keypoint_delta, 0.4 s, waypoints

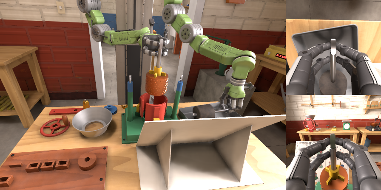R 67 118 544, 22 1 -98, -98 0 -22, 5, tips 18 -11 146, 18 9 145, -18 12 145, -18 -13 146. L 464 420 611, 10 100 2, 13 0 -99, 5, tips 18 9 146, 18 -11 146, -18 -13 146, -18 12 146. Base. Camera 490, 3 50 86, 100 -5 0

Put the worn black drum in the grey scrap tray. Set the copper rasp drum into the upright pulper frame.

R500499500495497499504497501t500524487i500464475m500466480r500536477 L506508502487500502488500492t500476486i500536477m500538474r500464478 B499500500
